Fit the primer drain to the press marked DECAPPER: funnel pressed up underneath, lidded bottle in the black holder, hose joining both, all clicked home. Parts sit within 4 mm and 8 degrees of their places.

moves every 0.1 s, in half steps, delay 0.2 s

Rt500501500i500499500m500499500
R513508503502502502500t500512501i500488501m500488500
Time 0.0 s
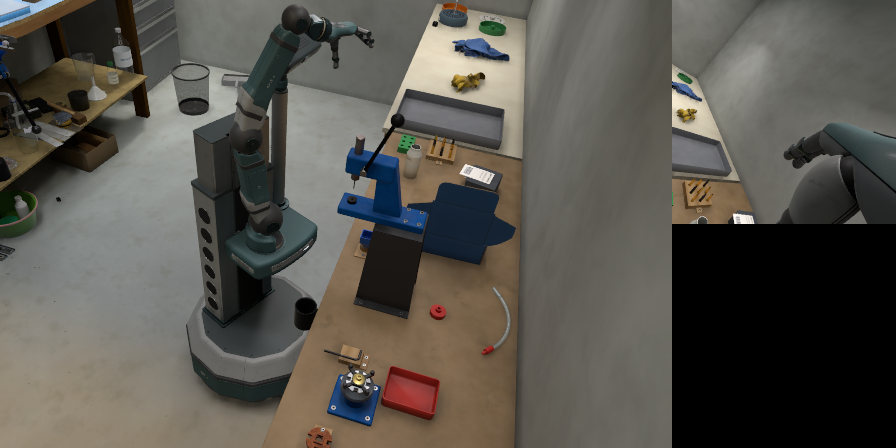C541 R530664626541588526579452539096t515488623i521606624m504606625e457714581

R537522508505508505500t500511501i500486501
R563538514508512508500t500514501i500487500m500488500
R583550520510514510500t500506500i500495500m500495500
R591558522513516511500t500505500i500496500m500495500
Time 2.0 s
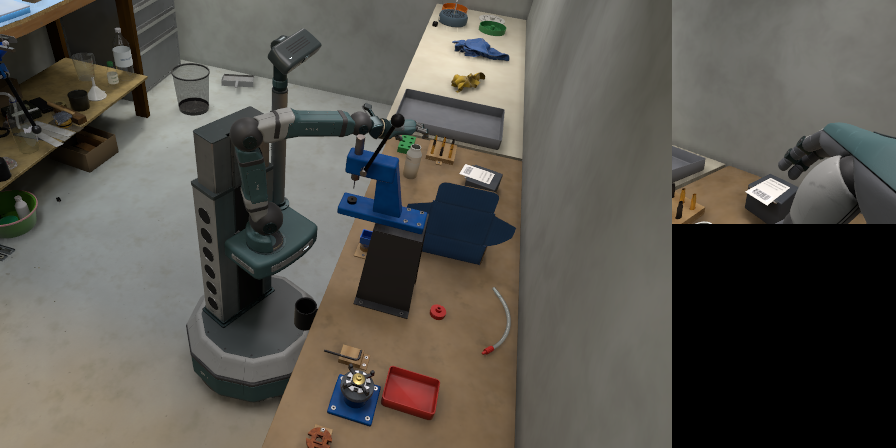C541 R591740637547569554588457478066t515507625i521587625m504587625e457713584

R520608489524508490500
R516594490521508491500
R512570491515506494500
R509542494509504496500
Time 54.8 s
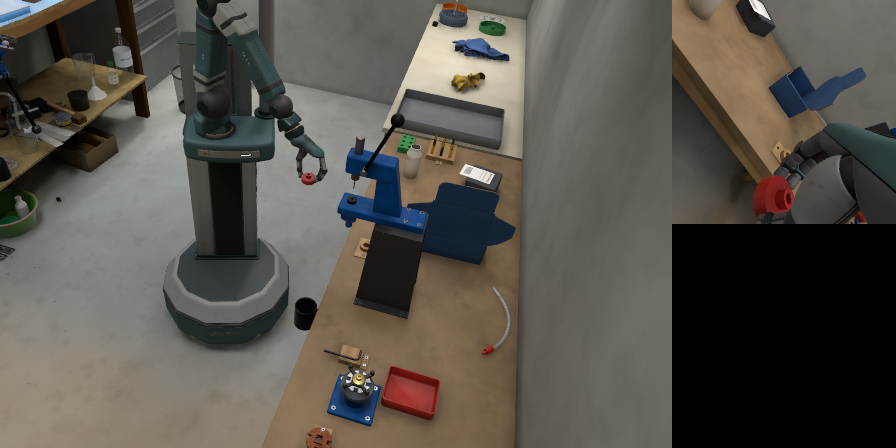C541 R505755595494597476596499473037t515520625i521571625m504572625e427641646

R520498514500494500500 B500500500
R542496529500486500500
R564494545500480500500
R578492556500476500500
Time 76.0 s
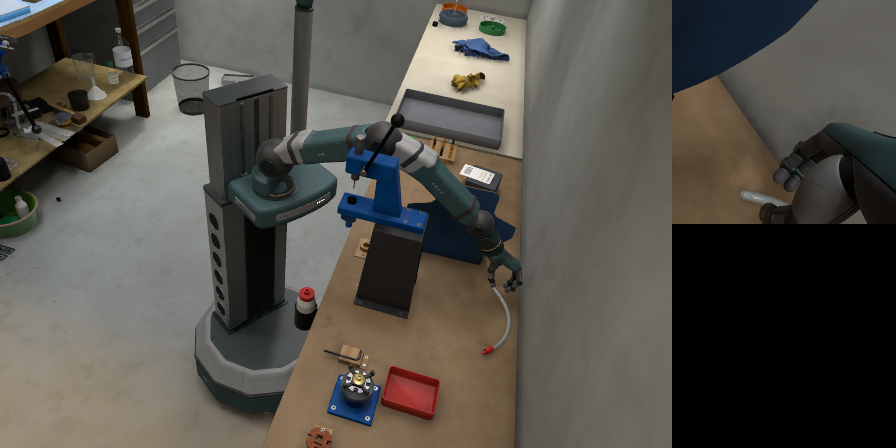C541 R651786514497599486599500485025t516529623i521568625m504570625e550688548

R502524500
R500510500
hold
hold
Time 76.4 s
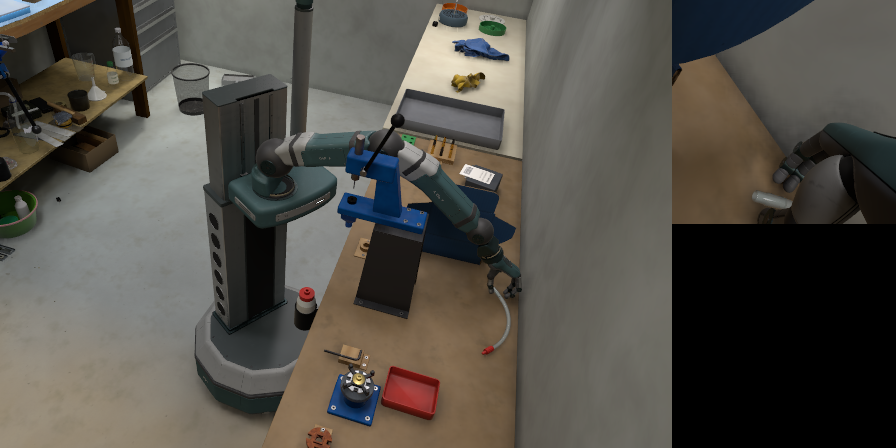C541 R652791514498599485599500485029t515525624i521568625m504569625e553693547

Rt500505501i500497501m500495500
R500502500
Rt500505500i500496500m500494500
R498502500t500506500i501493500m500494500
R496496501t500506500i501493500m500494500
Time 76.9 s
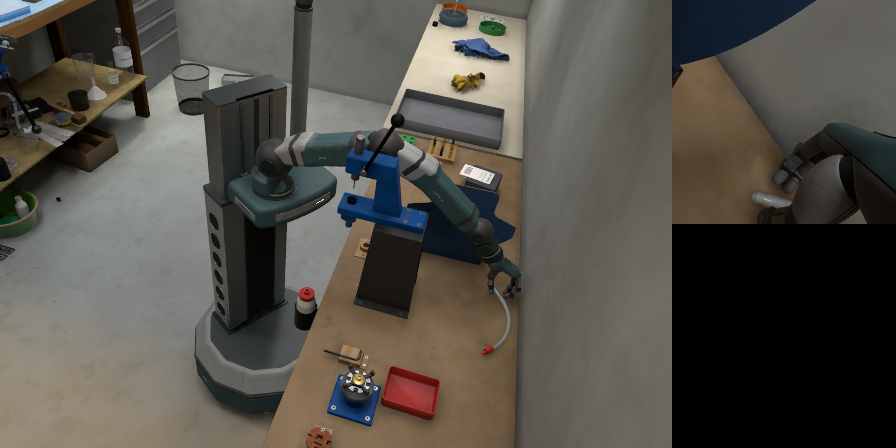C541 R652791514499599485599499485024t515527625i521567626m504566626e553693547

R494490501t500505500i500493500m500494500
R496484501t500501499i500493499m500494499
R496482501i500493499m500493499
R496488499i500494499m500494499
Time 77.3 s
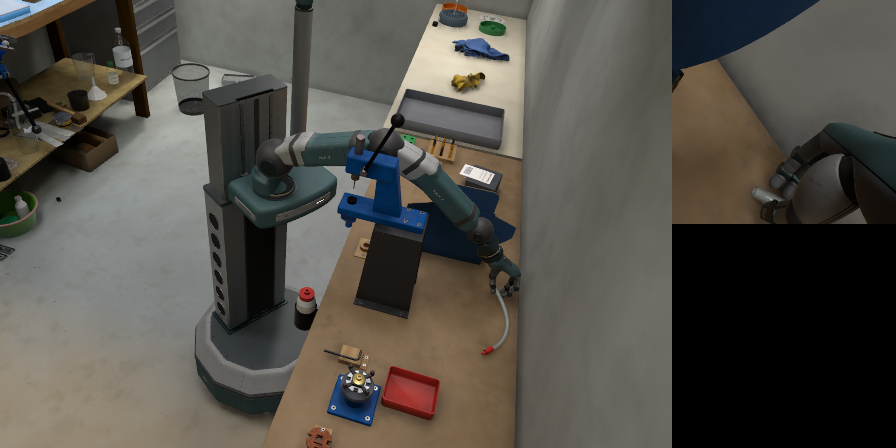C541 R652790514498599486599500485012t515533625i521560626m504560626e552692548

Ri500495500m500499500
Ri500495500
Rt501504499i500499499m500498499
Rt501507499i499497498m500496499
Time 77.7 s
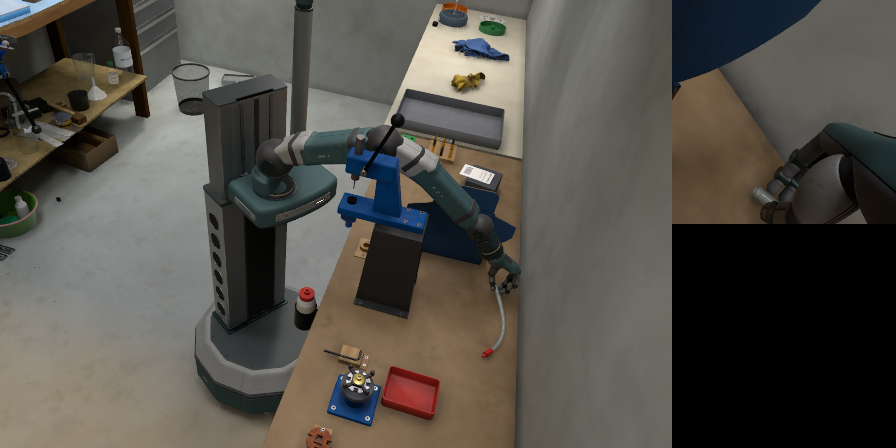C541 R651788514498599486599500485008t515531624i521553625m504554626e552690548

hold
Rt501507499i499497499m500497499
Rt500505498i500497499m500498499
Rt499502501i501500501m500499501
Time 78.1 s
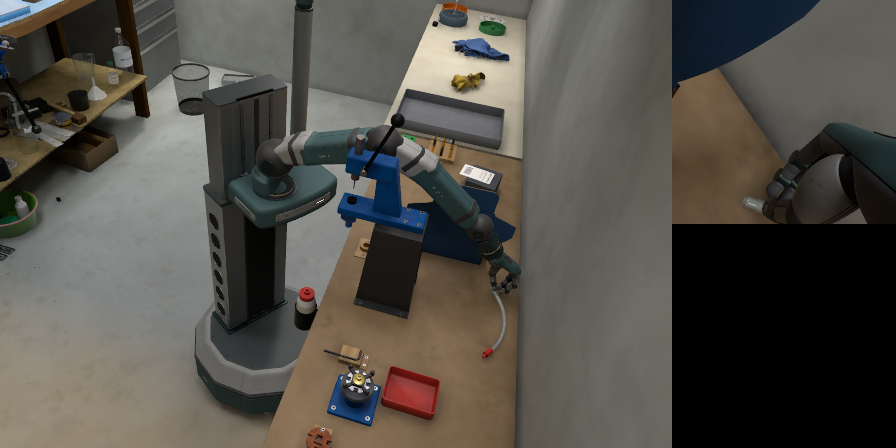C541 R651788514498599486599500485000t516536624i521550624m504552625e552690548

Rm500500501
Rt500502501
Rt500505500
R498500498t500491500i501513500m500513500
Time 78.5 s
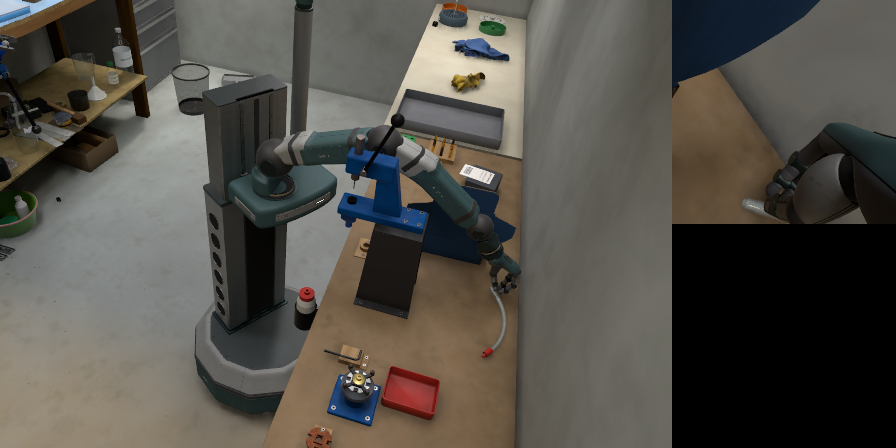C541 R651788514498599486599500485000t515538624i522551625m504550625e552690548

R494500499t500484500i500519500m500518500
R492498500i499517500
Rm500509500
hold
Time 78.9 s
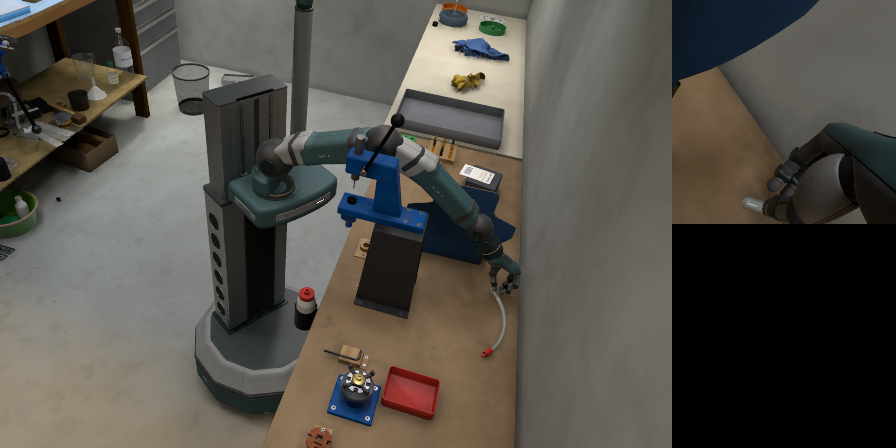C541 R651788514498599485599500485013t515533625i522560626m504561625e551690548

hold
hold
R498500498
hold
hold
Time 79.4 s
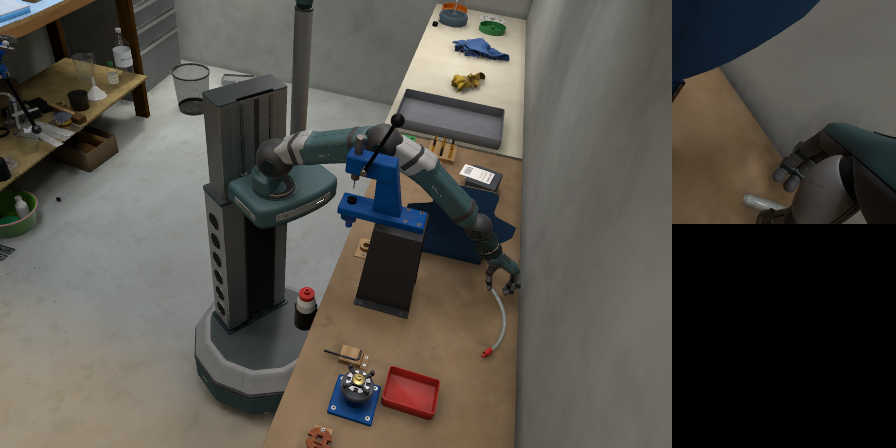C541 R650788514498599485599500485031t515524625i521570626m504569625e551689548

R500502500
R500510500
R500514500
R500516500
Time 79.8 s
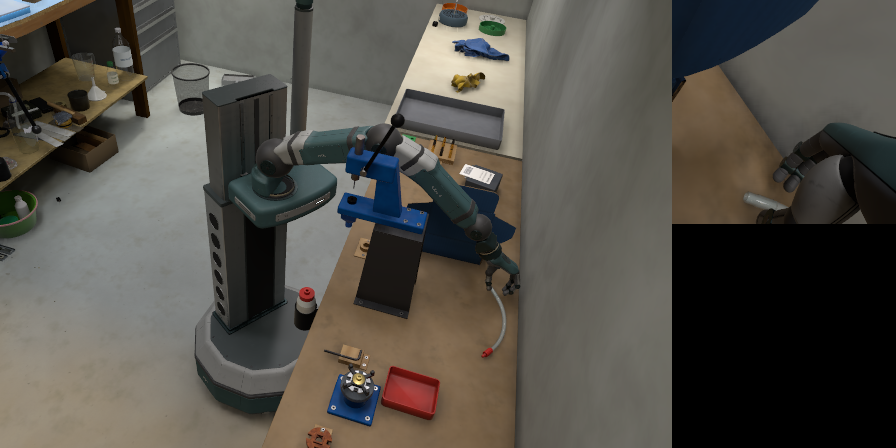C541 R650788514498599485599500485031t515524625i521570626m504570625e551689548

R500512500
R500510500
R500506500
hold
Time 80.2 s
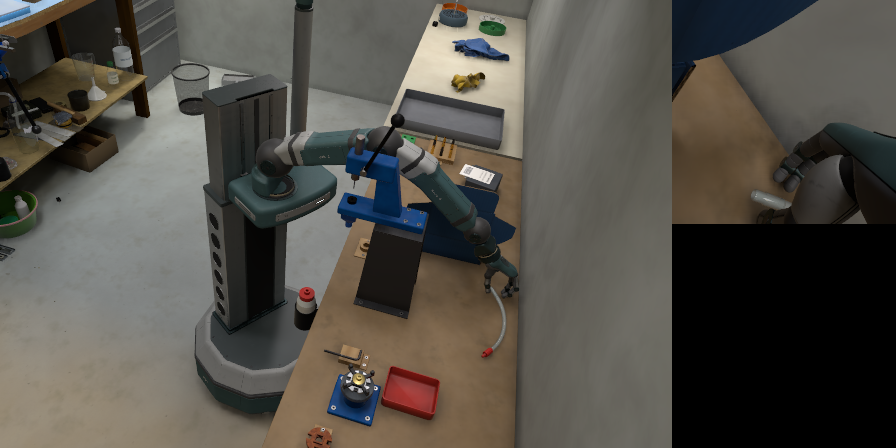C541 R650791514498599485599500485031t515524625i521570626m504570625e552691547

hold
Rt500507500i500495500m500495500
hold
Rt500506500i500494500m500495500
R498506500t500505500i500493500m500495500
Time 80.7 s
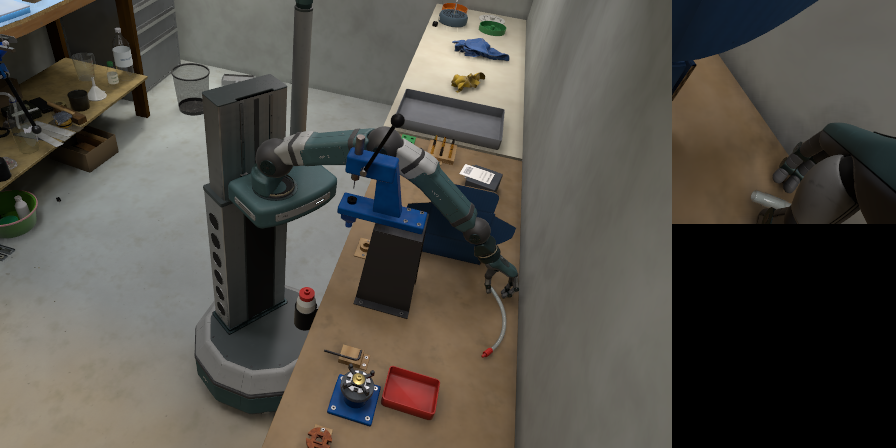C541 R650791514498599485599499485026t515527625i521568626m504567625e552691547

Rt500505500i500493500m500495500
R498506498t500505500i500492499m500495500
Rt500505500i501491499m500495500
Rt500500499m500499500
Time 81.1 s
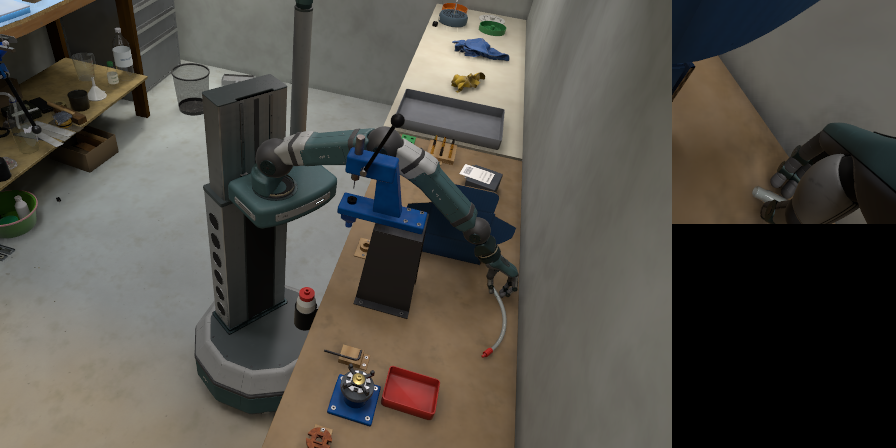C541 R650791514499599485599499485014t515533625i521562626m504561625e552691547

Ri500494500
Rt500506498i500498499m500498499
Rt501512498i499495498m500496499
Rt501513497i499495497
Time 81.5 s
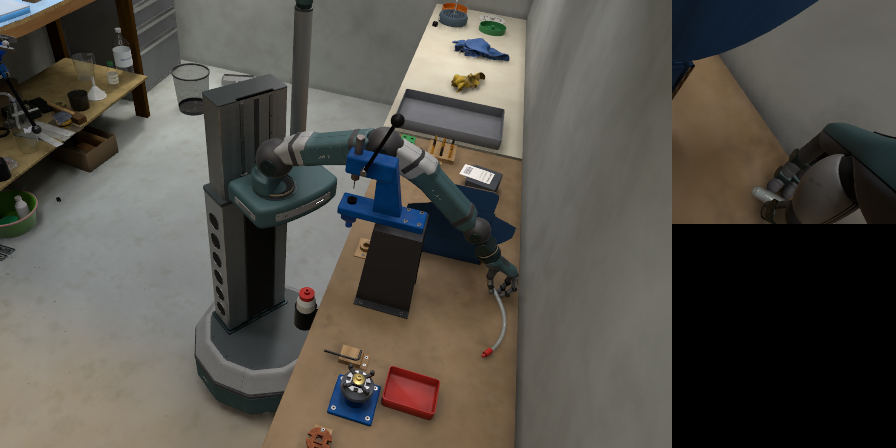C541 R650791514498599485599499485011t515532624i521555626m504560626e552691547

Ri499494497m501495498
Rt501513496i500493497
Rt501513496i500492497
Rt501514495m500494498
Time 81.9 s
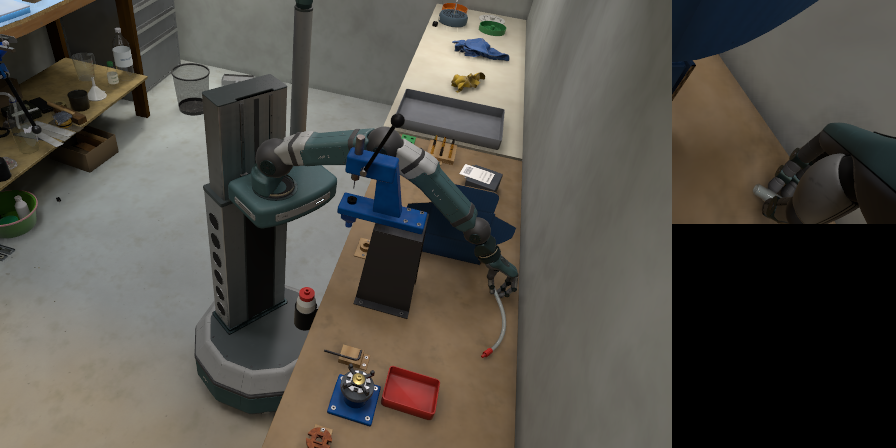C541 R650791514498599485599500485008t515535625i521555625m504560625e552691547

Rt501515495i499491497
R498500502t501516495
R496490501t502517494i499489496
R494480501
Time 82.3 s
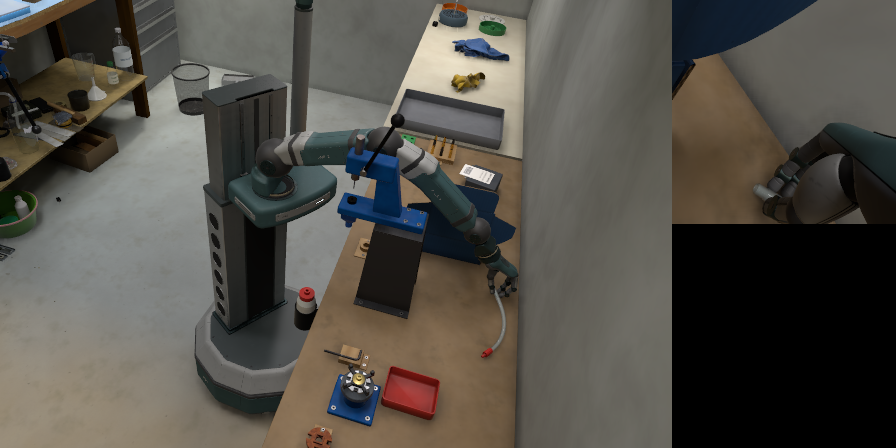C541 R650791514498599485599500485007t515536624i522555625m504560626e552691547

R496474499t501511497i499492497m500495498
R498480498t500506498i499495498m500497498
hold
hold
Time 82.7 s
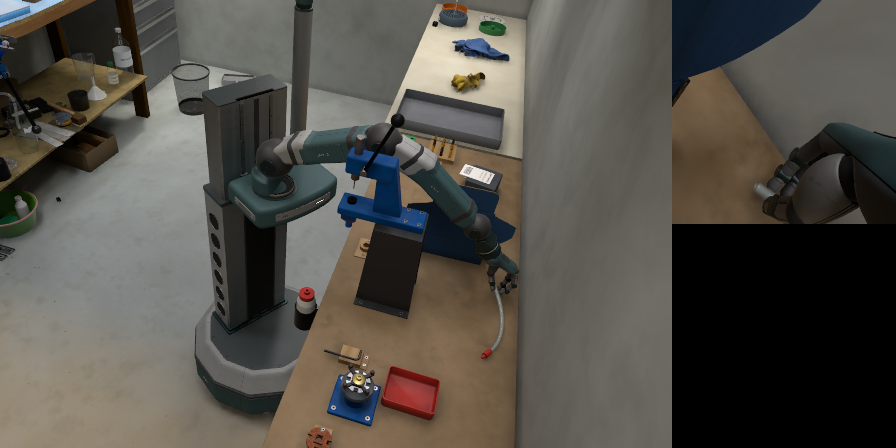C541 R649787514498599485599500485006t516537624i522556626m504560626e551689548

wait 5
R498500498
hold
hold
R500498498
R500500498502502500500
R500504498503506497500
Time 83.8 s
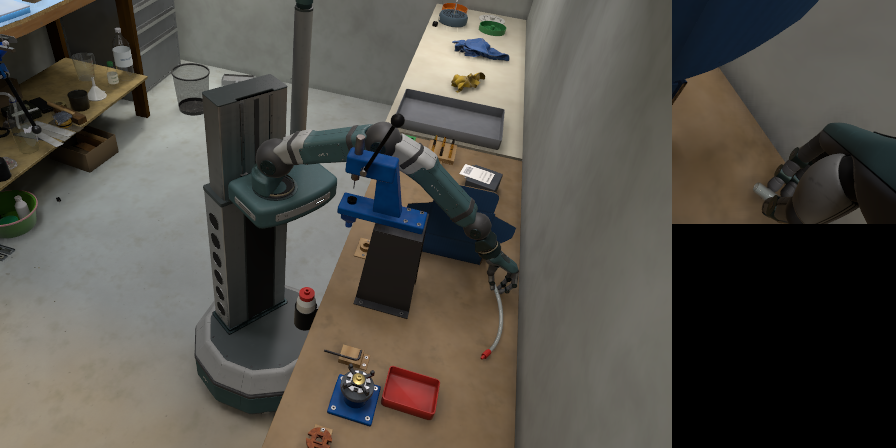C541 R649787514498599485599500485007t516536624i522556626m504559625e550688548

R500506500505508497500
R500508500507510496500
R500508500507510494500
R500508500507510494500
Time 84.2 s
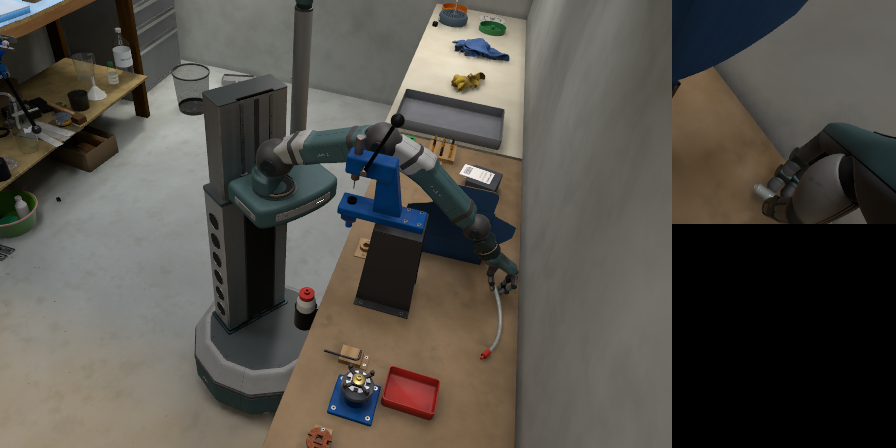C541 R649788514499599488598499481007t516536624i522556626m504559625e550688547

R500506500507510496500
R500506500507510496500
R500506500505508495500
R498508500505508495500
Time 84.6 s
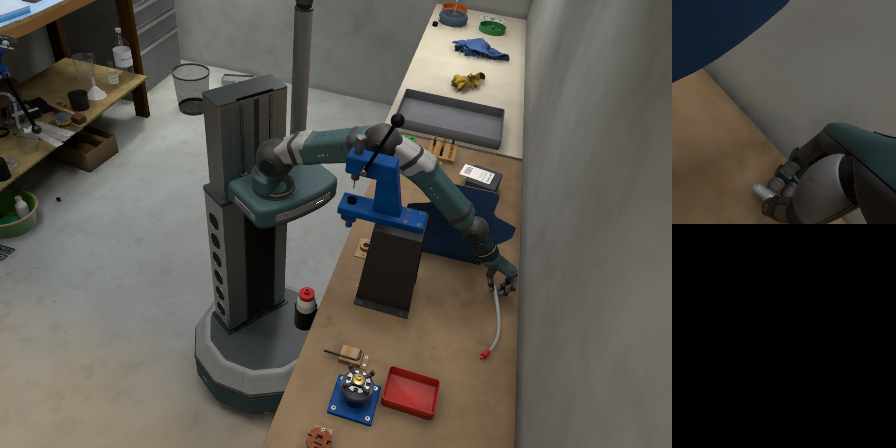C541 R649789514501600493596497473007t516536624i522556626m504559625e551689547

R498506502505508497500
hold
Rt500508498
hold
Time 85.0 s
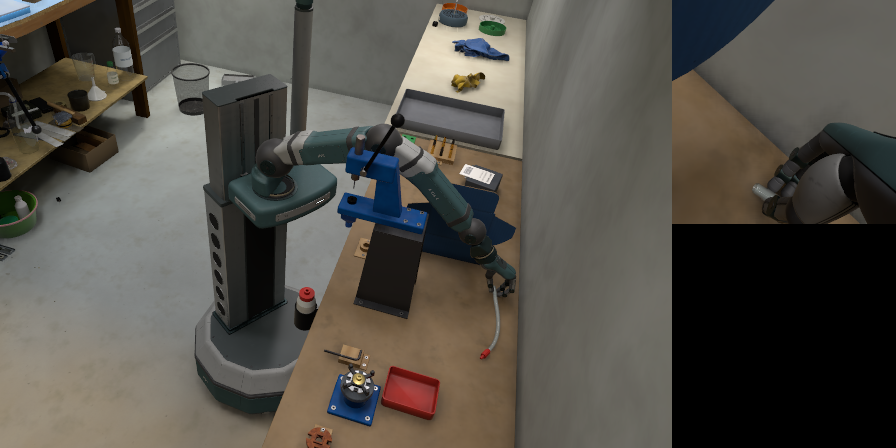C541 R649790514504600497594495467007t516536624i522556625m504559625e551689547

hold
R500502500t500507498i499496499m500497500
R500506500t500502499i499500499m500499500
R500508500t500497500i500505500m500502500
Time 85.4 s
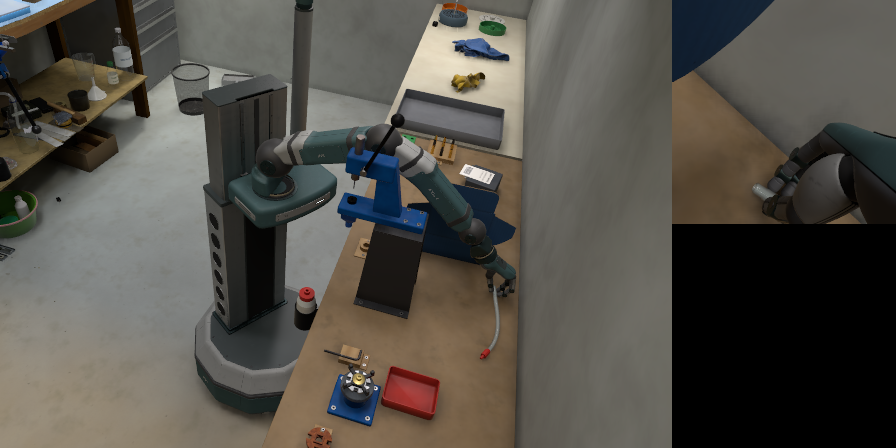C541 R649790515504600497594495467006t516536625i522556625m504559625e551689547

R500510500t499495500i500507500m500504500
Rt499495500
R498506498t499496500m501504501
Rt499496500
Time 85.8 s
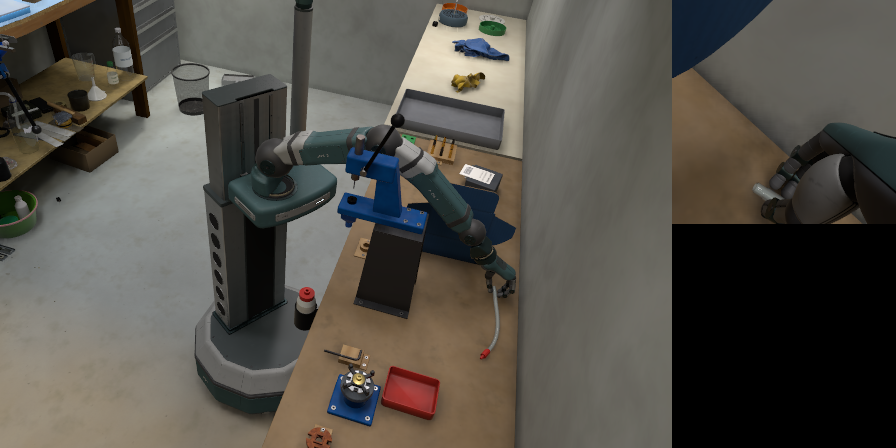C541 R650791514504600497594495467013t515533624i521561625m504561625e551690547

Rt499495500m500500501
Rt499495501m500499500
Rt499495501
hold
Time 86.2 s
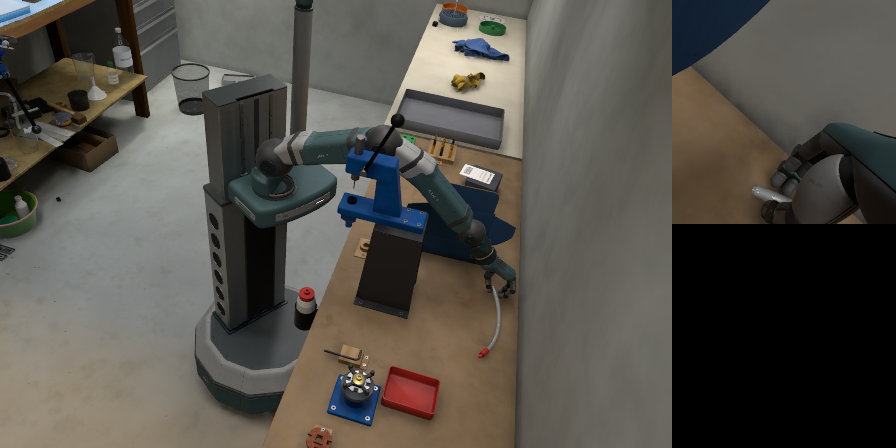C541 R650791514504600497594495467016t515532623i521563625m504563626e551690547

hold
Rt499497501i500498500m500498500
Rt500503501i500496500m500495500
Rt500504501i500496500m500496500
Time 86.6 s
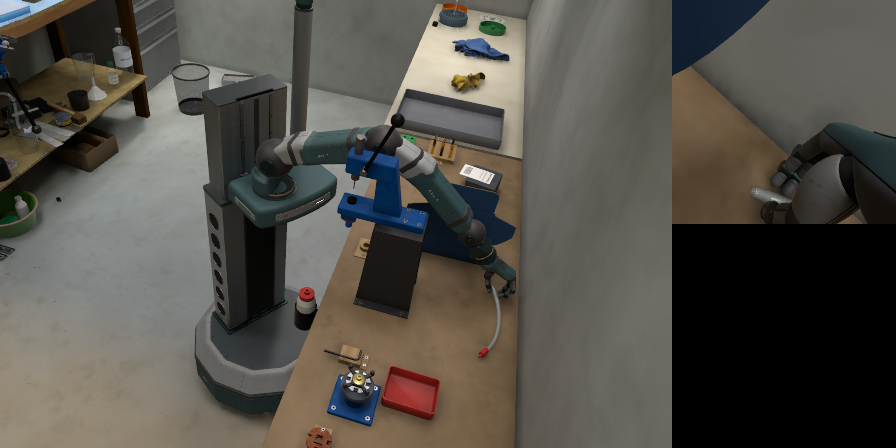C541 R650791514504600497594495467016t515532624i521563625m504563625e551690547

Ri500497500
R500506500m500496499
R500506502m500494498
Rm499493497
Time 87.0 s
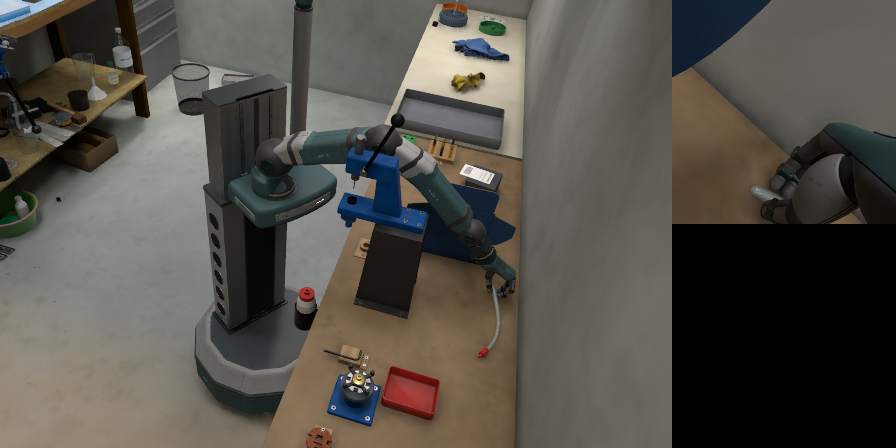C541 R649791514504600497594495467012t516533625i521559626m504561626e551690547

Rm499492497
Rm500493497
Rm501495498
Rm501498499
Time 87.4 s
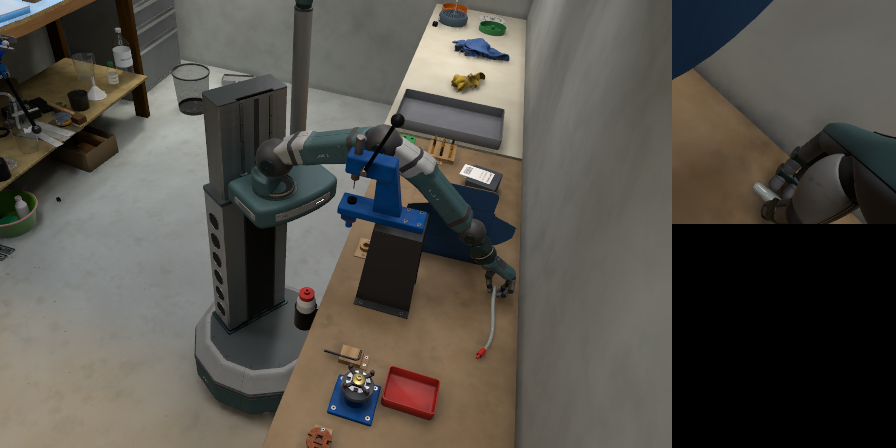C541 R649791515504600497594495467009t515533625i521558626m503556625e551690547

Rm501501500
Rm501503500
Rm502505501
Rm501504501
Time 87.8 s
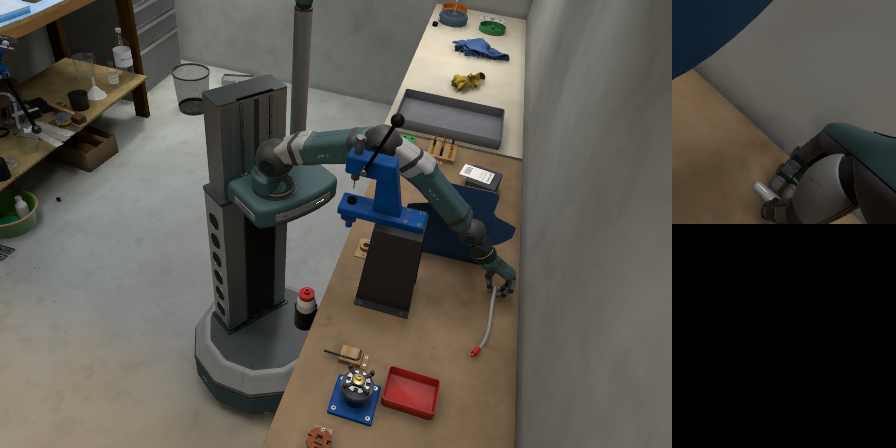C541 R649791515504600497594495467009t515533625i521558626m504557625e551690547

hold
Rm499499500
Rt501505500i500497500m499497500
R502506498501500504500t501507500i500494500m499494500
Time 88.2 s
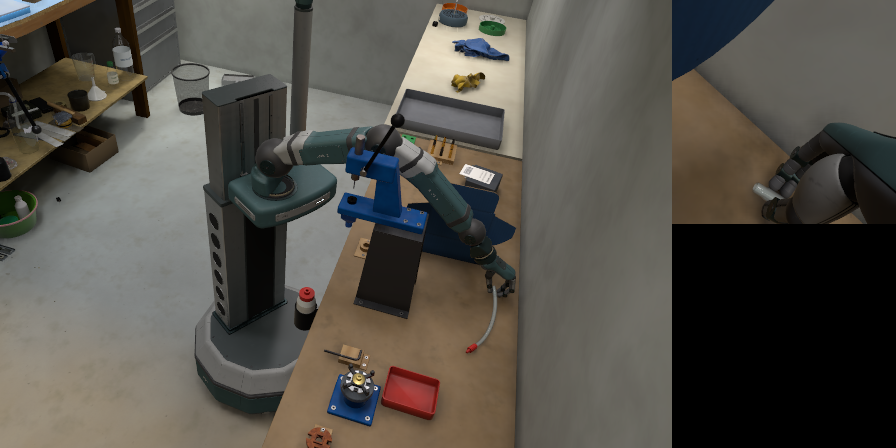C541 R649791515504600497594495467011t515534625i521558626m505561626e551690547

R502506498502500508500t501503499m500494499
R502506498502500508500t501507498i500497499m500497499
Rt501515496i499492497m500494498
R498506498t502523493i499488495m500493497
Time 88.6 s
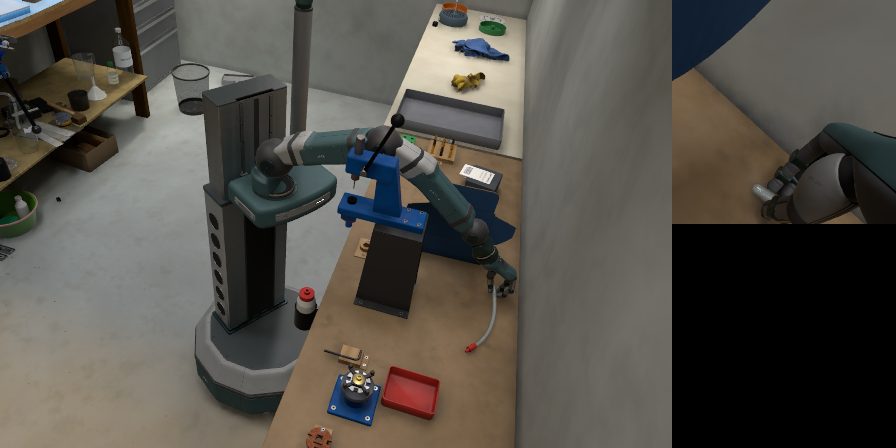C541 R650791514501600498595499468008t515534626i521555626m504558626e551690547

Rt502525491i499486494m500491496
hold
hold
R500494498
R500482498
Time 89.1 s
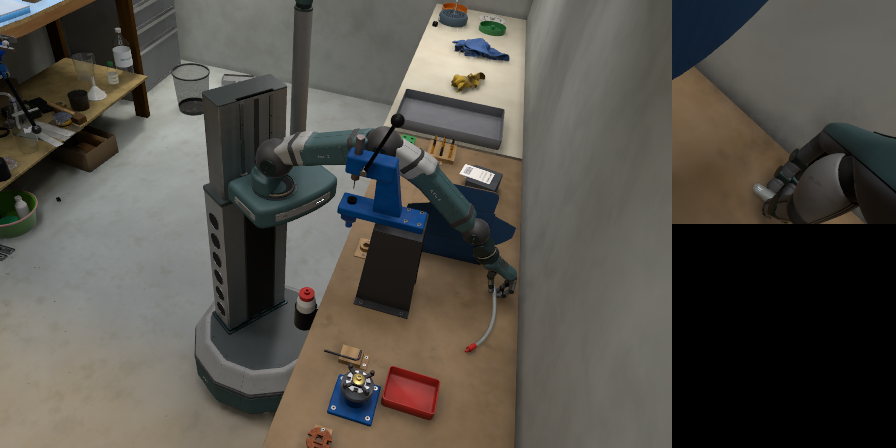C541 R650791514500600498595500468006t514536625i521555626m504558626e552691547

R500474498
R498474500
R500486502
hold
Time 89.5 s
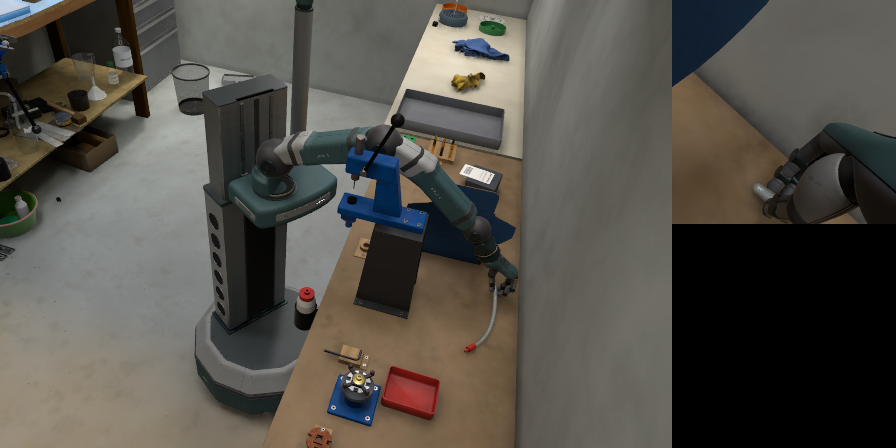C541 R649788514500600498595500468006t514536625i522555626m504558626e551689547

hold
hold
R498476500
R496450501
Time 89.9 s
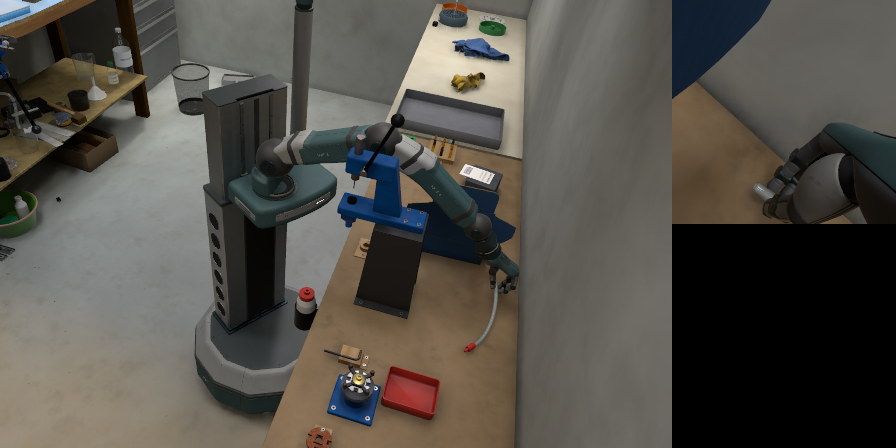C541 R650786514500600498595500468006t514536625i522555626m504558626e550688547

R496428501
R494418501
R494406501
R494396501502502500500
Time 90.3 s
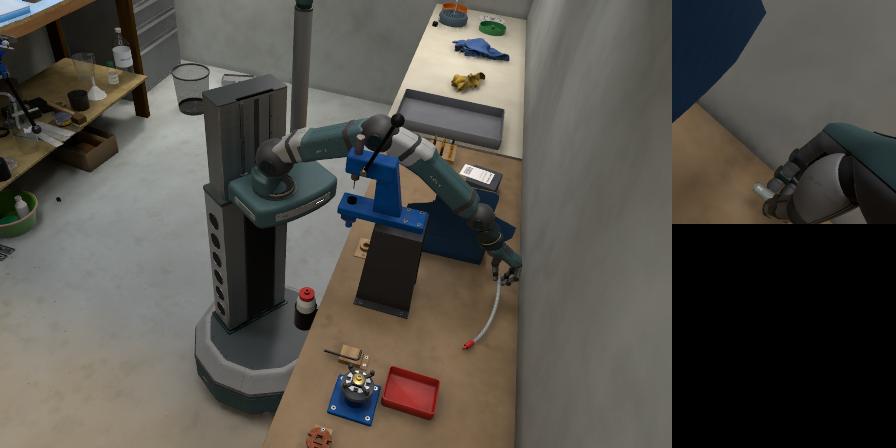C541 R649776515500600498595500468006t514536625i522555626m504558626e548683548

R490390500503508497500
R488390501506512492500
R482398504512520489500
R481408504515526486500
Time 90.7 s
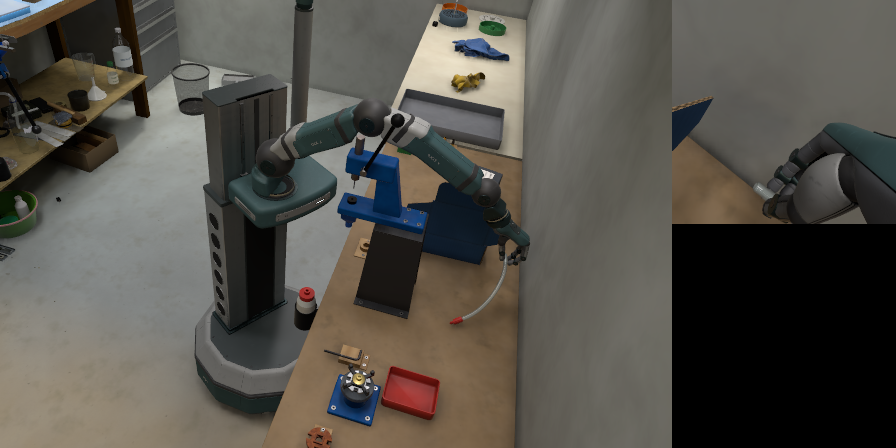C541 R647754515502600500593498464006t514536625i522555626m504558626e541673550

R481424504517528484500
R481436504516528482500
R479448505518526481500
R479456505518526481500
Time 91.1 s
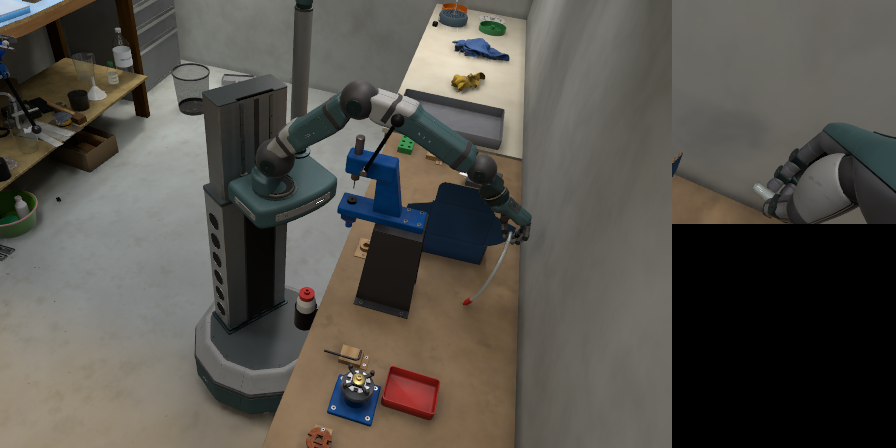C541 R644736517513599510585494448006t514536625i522555626m504558626e532663553

R481460504518526481500
R481464504520526481500
R479466507520526481500
R475468508520524481500
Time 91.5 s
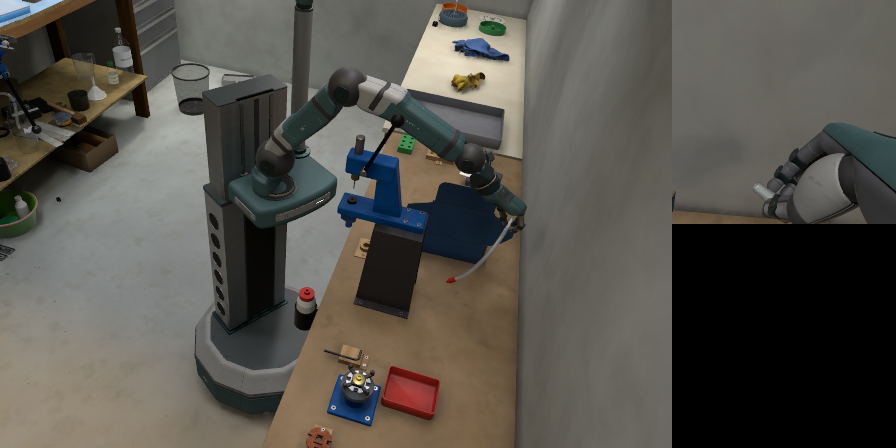C541 R641726518530594518572491432006t514536625i522555626m504558626e524656556

R471468509520524481500
R467468510520524481500
R462470513522522479500
R453472517522522479500
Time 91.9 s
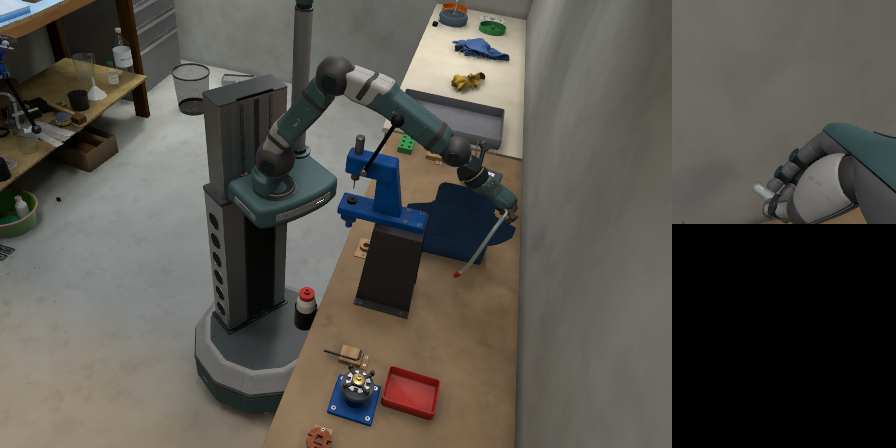C541 R636719520547585525558493419006t514536625i522555626m504558626e516650559

R438474524521520477500
R423476530519518477500
R410484535516514480500
R402494537511510485500
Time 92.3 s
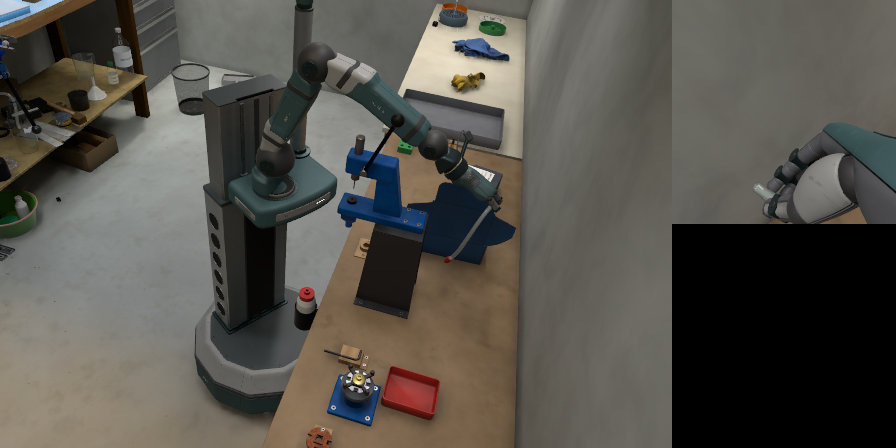C541 R625713524564571529543497410006t514536625i522555626m504558626e504645564

R402500537508508488500
R406502536506506490500
R425502532505504493500
R448502524501502496500
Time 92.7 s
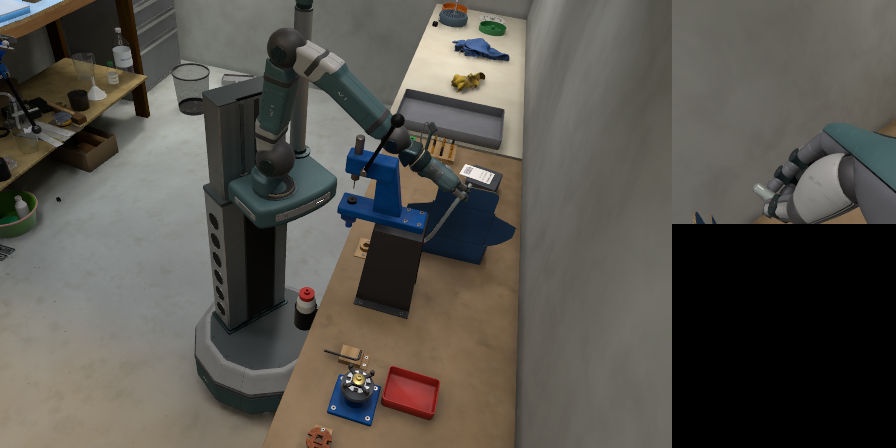C541 R605711532574561529536500407006t514536625i522555626m504558626e485641571

R476502514500500498500
R493500506
hold
hold
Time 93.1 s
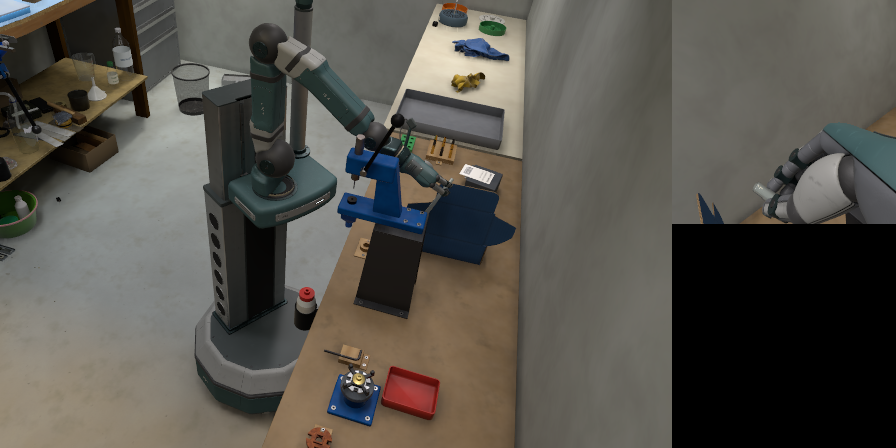C541 R596711536577557528535500406006t514536625i522555626m504558626e473641576

hold
R500500498
hold
hold
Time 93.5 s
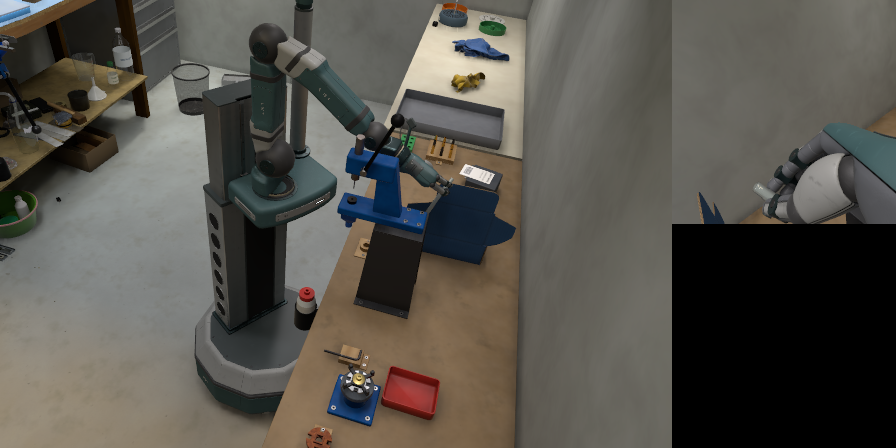C541 R596711536577558528535500406006t514536625i522555626m504558626e473641576

hold
hold
hold
hold
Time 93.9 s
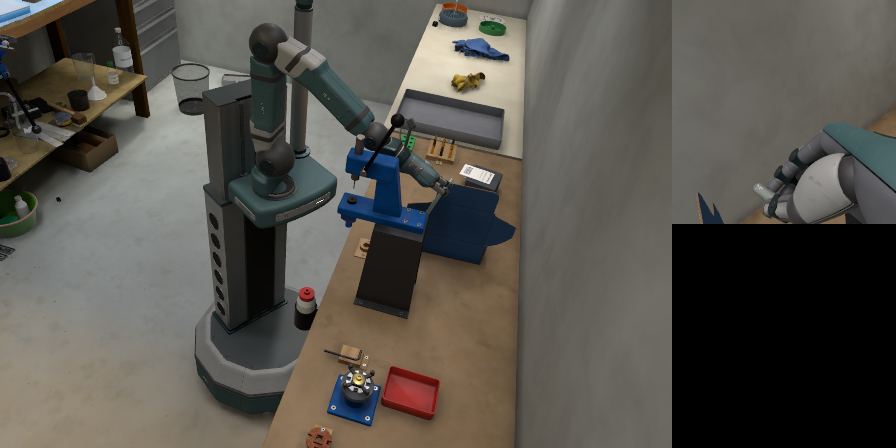C541 R596711535577558528535500406006t514536625i522555626m504558626e473641576

hold
hold
R500500502 B499500500
B490500500
B476500501
